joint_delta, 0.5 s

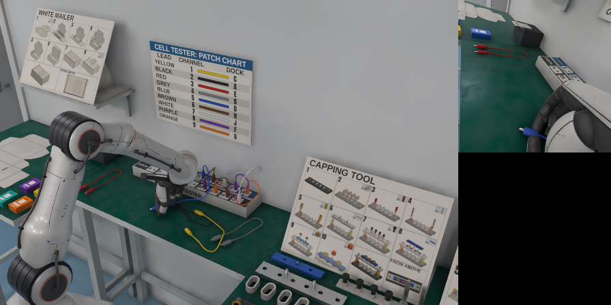R joints 23 21 110 39 55 -100, 598 -56 -4, -11 21 -97, 87 49 0, 0, tips 24 51 153, 26 80 155, 9 61 100, -14 57 90, -30 56 81. Torso joints 380. Base. Camera -620 -691 983, 83 26 -49, 29 -96 -1

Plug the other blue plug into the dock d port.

R500480495477518521500t501503499i501497499m500500491r499501492l500502494
